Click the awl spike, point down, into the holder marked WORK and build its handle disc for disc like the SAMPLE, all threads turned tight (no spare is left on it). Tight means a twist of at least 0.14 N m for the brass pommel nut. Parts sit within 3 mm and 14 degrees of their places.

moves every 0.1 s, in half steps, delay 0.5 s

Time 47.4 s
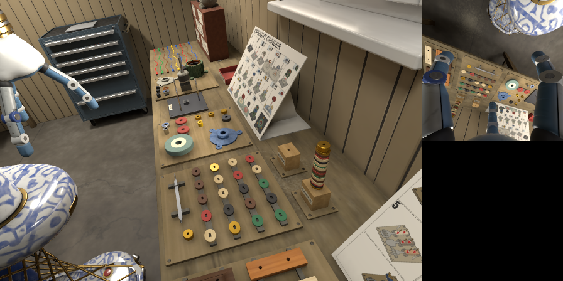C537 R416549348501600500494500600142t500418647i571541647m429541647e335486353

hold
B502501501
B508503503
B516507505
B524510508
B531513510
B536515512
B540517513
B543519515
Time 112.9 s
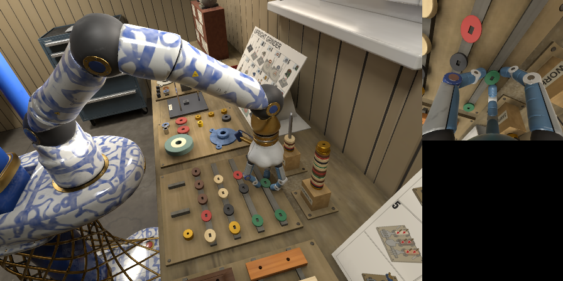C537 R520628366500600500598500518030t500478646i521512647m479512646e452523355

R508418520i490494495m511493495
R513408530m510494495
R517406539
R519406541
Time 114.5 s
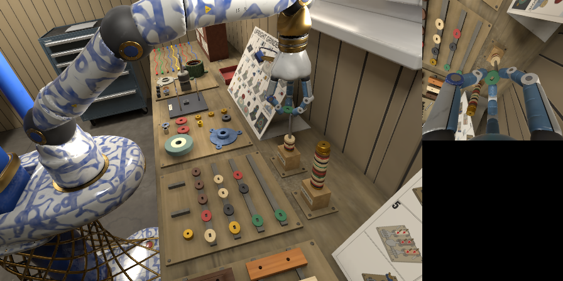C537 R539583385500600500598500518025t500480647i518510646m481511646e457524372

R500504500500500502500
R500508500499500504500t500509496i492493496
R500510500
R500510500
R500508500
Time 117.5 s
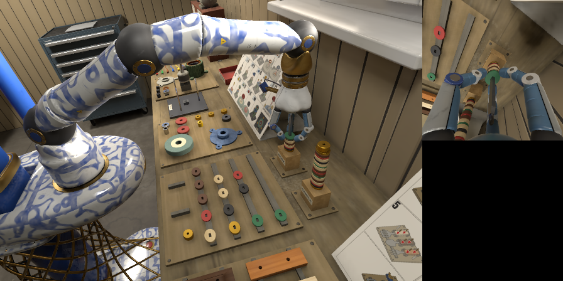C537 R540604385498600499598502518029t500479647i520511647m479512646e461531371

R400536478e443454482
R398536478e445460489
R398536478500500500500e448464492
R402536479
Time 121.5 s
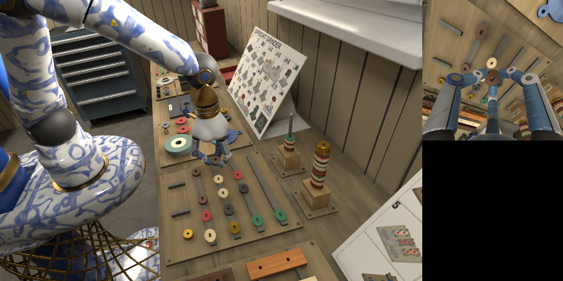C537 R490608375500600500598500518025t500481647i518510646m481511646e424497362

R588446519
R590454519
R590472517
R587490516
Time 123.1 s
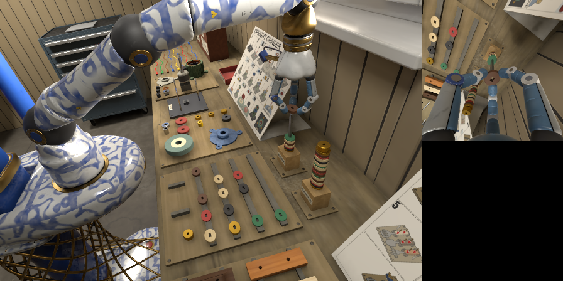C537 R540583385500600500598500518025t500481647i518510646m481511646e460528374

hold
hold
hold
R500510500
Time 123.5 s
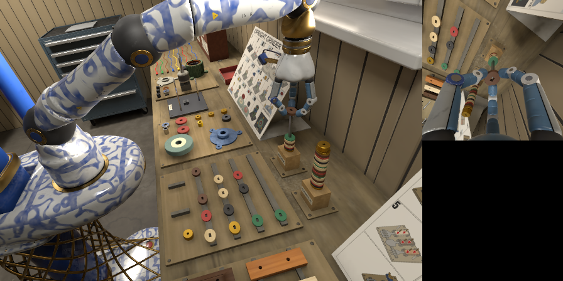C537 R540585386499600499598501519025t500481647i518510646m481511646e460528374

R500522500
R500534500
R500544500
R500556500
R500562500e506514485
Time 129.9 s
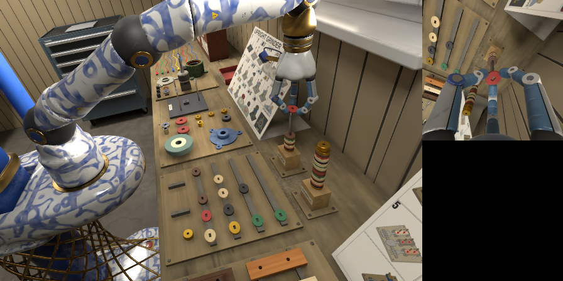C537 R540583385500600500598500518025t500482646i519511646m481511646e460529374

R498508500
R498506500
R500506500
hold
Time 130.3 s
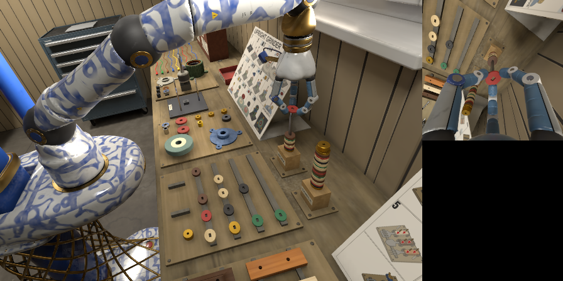C537 R540584385500600499598500521025t500482646i519511646m481511646e460529374

R500502500
hold
hold
R500508500
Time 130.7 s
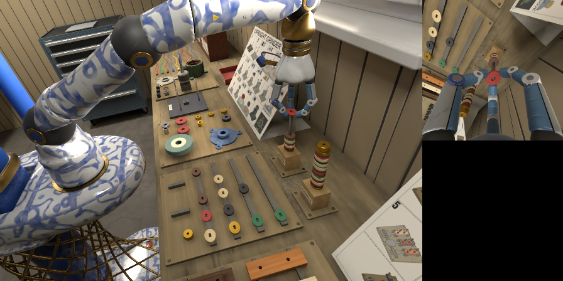C537 R540586385499600499596501526025t500482646i519511646m481511646e460529373

R500520500
R500530500
R500538500
R500550500
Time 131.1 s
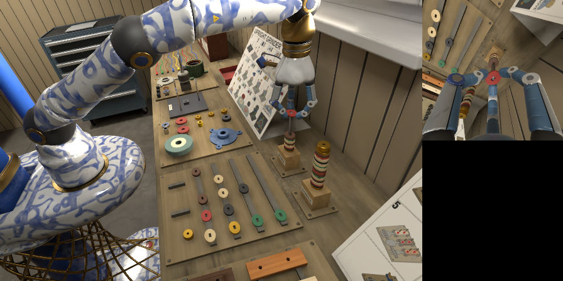C537 R540586385499600499596501526025t500482646i519511646m481511646e460529373

R500556500
R500544500500500500500
R498530500
R500514500
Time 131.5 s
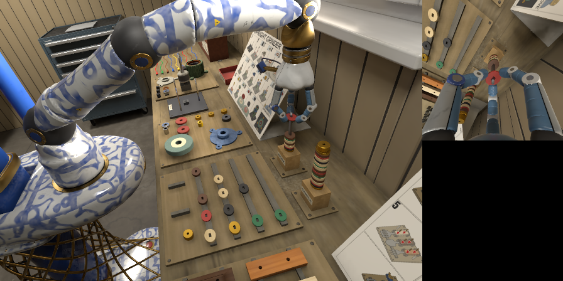C537 R540590385499600499596501526025t500482646i519511646m481511646e461529372

R500504500
hold
hold
Rt500506497i492495497m507495497
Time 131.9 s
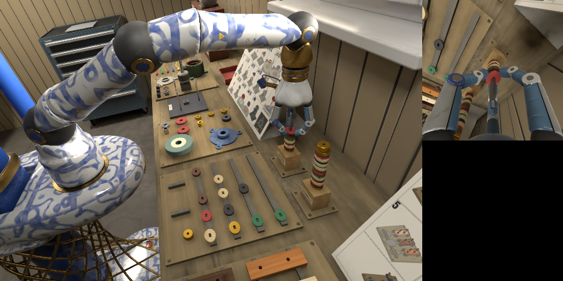C537 R540601385498600499596502526025t500482646i519511646m481511646e461531371

Rt500502499i497498499m502498499
R496488499t500499500i501500500m499500500
R488476497t500499500i501501500m499501500
R465478490t500498500i502501500m499501500e473462477
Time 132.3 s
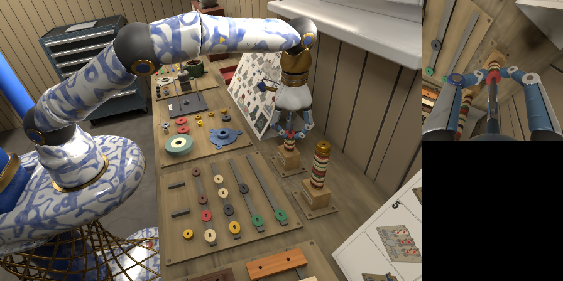C537 R540603385499600499596502526025t500482646i520511646m481511646e462531371

R440488486t500497500i502500499m499500499e455442463
R414506488500502500500t500492500i505502500m498500499
R399522493t500487500i509505500m491504500
R396532498501504502500t500486500i510506500m490505500
R395538502502506500500i506504500m493503500
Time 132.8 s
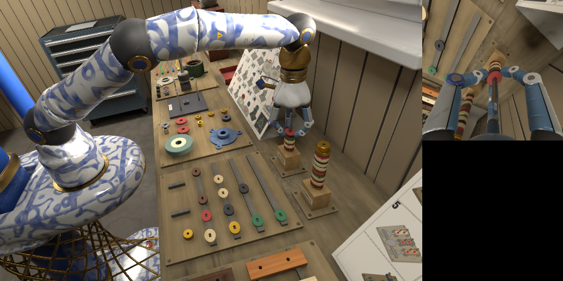C537 R538600385499600499596501526030t500481646i521513647m478514647e460529370

R396540504502506500500
R396540506
R398540505501504502500e455468500
R398540505502506500500e456472502
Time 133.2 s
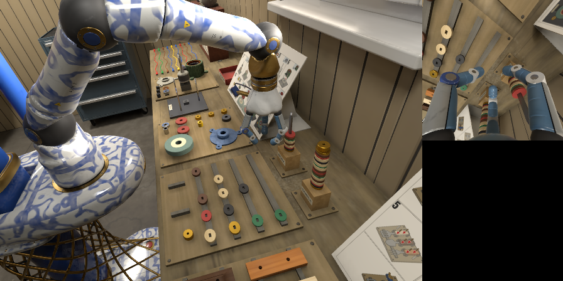C537 R519603383500600498597501525044t500471647i527515646m474516646e448515363

R401538503e461474509
R409536503500504502500e469480511
R434526503
R456516502501502502500
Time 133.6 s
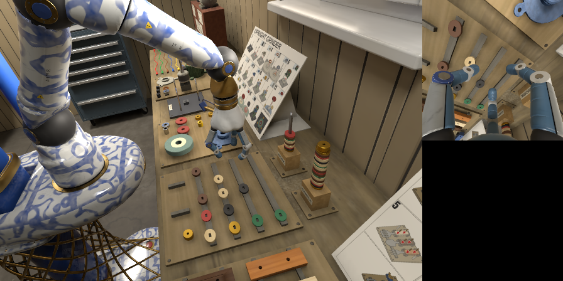C537 R496612384500600499598500522056t500464646i531518646m469518646e435504363

R479508501
hold
R500500500500500500500
hold
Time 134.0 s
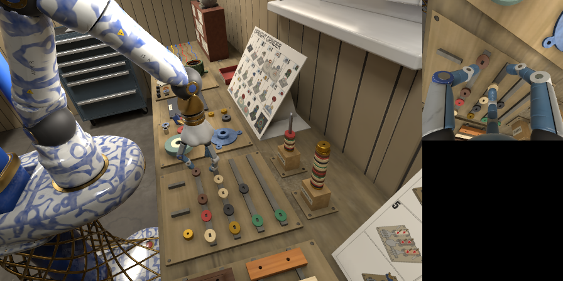C537 R476621385500600499598500518056t500464646i531518646m469518646e426498365

hold
hold
R500510500t500505500i496498500m504498500
R500520500
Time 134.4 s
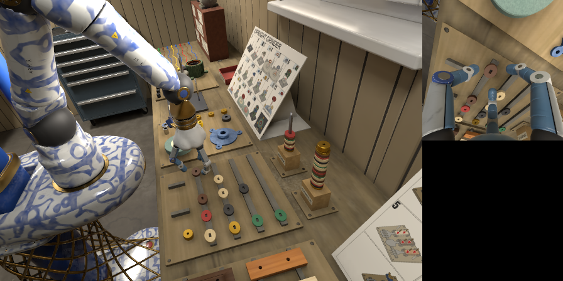C537 R472622385500600500598500518056t500464646i531518646m469518646e424497365

R502524500t500505500
R500520500t500505500i496498500m504498500
R500514500t500505500i496498500m504498500
R500508500t500505500i496498500
Rt500505500i496498500m504498500
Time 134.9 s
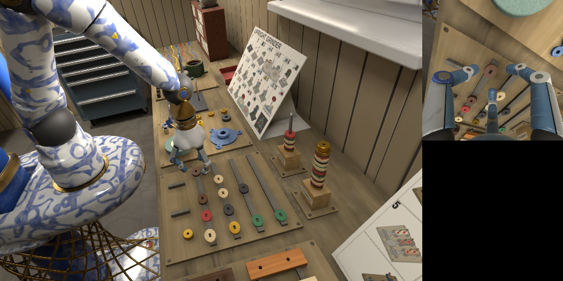C537 R472623385500600500598500518055t500465646i531518646m469517646e425497365

Rt500505500i496498500m504498500
Rt500505500i496498500
R500500500t500505500i496498500m504498500
Rt500505500i496498500m504498500
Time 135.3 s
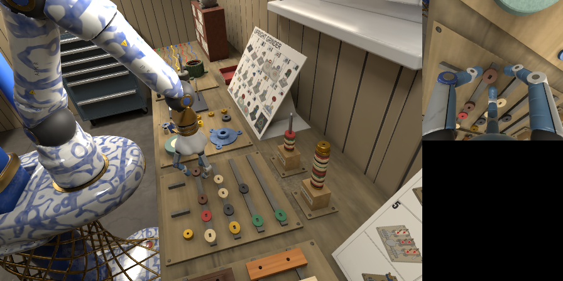C537 R472628385500600500598500518043t500472646i526515646m474515646e429499365

R500498500t500505500i496497500m504498500
R502482500t500501500i499499500m501499500
R506464499t500504498i495497498m505496498
R523444499t500507496i491494495m509494495
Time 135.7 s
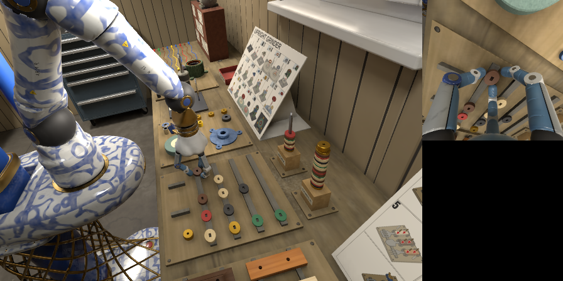C537 R472628385500600500598500518032t500478646i522513646m478513646e429499365

R546432498t500509495i489493494m511493494
R568432498t500508496i490494495
R583438497
R589442498m509494496
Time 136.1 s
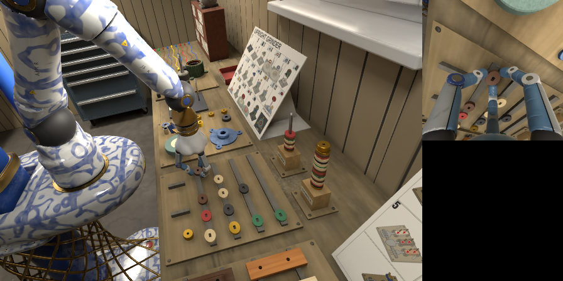C537 R472627385500600500598500518027t500481647i519512647m480512647e428499365

R589442496e536522486
R589442496
R589442496
R589442498
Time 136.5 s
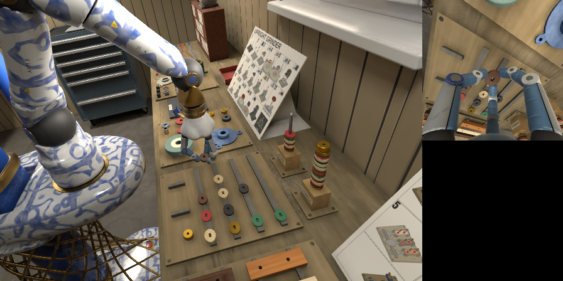C537 R481613385500600500598500518025t500481646i518511646m481511646e424496365

R591442497
R593446497
R594454502
R593472506
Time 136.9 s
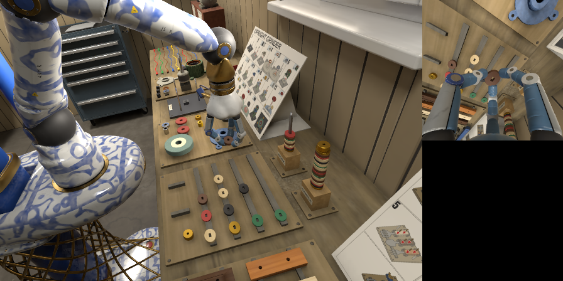C537 R500600384500600500598500518025t500481646i518511646m481511646e431501363

R588490509
R569500510
R545504509
R522504503
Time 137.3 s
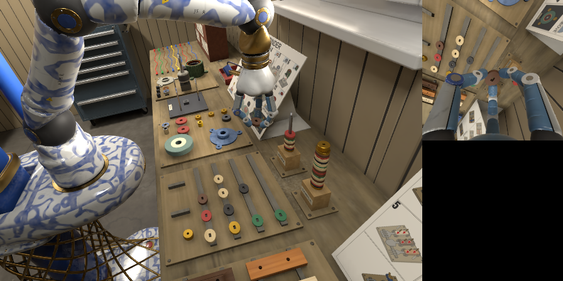C537 R520587383499600500598501518025t500481646i518511646m481511646e443509364

R508502500
hold
hold
R498504500498500500500
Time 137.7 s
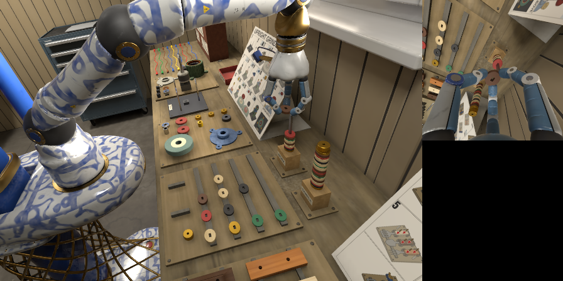C537 R538583385499600501598501518025t500481646i518511646m481511646e458525372

R498508500498500501500
R498510500
R500510500i491494496m509493496
R498506500
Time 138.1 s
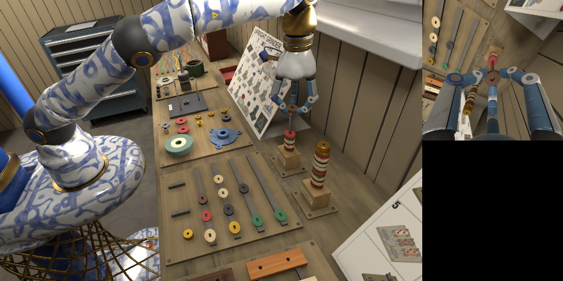C537 R540583385500600500598500518025t500481646i518511646m481511646e461529374

R500506500
hold
hold
hold
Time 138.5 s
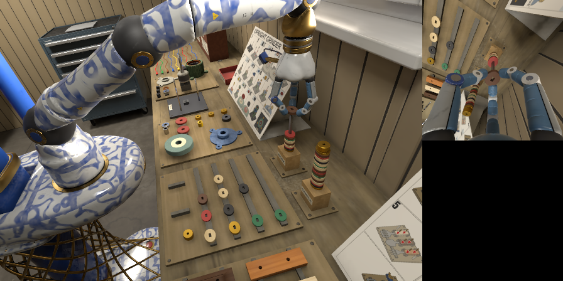C537 R540585385499600499598501518025t500481646i518511646m481511646e461529374

R500508500
R500520500
R498530500
R498536501
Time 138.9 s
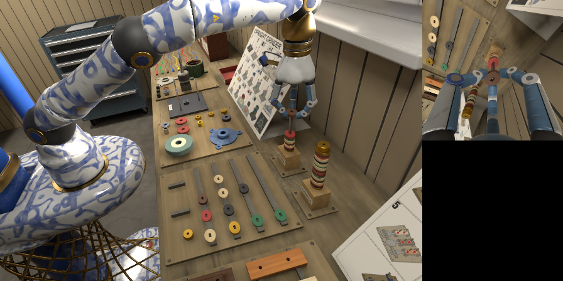C537 R540586385499600499598501518025t500481646i518511646m481511646e461529374

R500546500e503510486
R500550500
R500542500
R500528500
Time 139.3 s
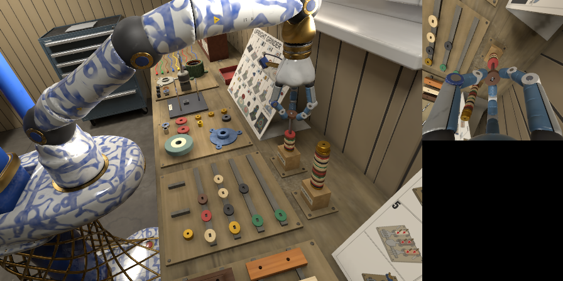C537 R540588385499600499598501518025t500481646i518511646m481511646e461529373

R500514500
hold
hold
R500502500t500506497i494495497m507494496
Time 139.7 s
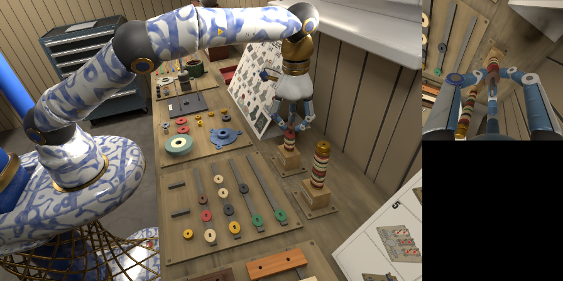C537 R540598385499600499598501518025t500481646i518511646m481511646e461531371

R498500500t500502499i498498499m502498499
R496488499t500499500i501500500m499500500
R490476498t500499500i501501500m499501500
R466478494t500498500i501501500m499501500
